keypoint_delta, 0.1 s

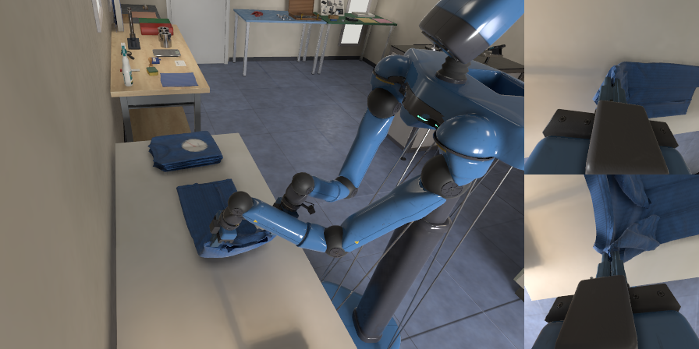R 130 882 843, -33 94 -10, -32 -2 95, 6. L -74 883 771, -34 93 12, -28 -22 94, 5. Base. Camera 1061, 6 60 80, 99 -10 0

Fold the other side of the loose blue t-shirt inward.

R500500501499499505502500496 L500500501502500496499498505 B497508500
